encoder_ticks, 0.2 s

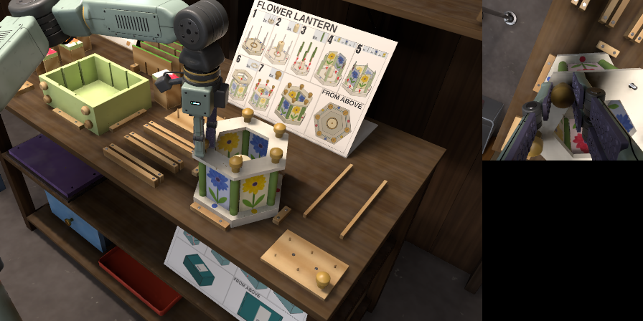R joints -13 96 76 118 78 99 161, 516 -300 163, 0 1 -100, 100 6 0, 23. Torso joints 619. Camera -140 -526 701, 75 17 -64, 25 -97 4
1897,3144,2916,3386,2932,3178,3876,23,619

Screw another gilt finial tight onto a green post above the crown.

1898,3141,2915,3386,2935,3182,3916,0,619
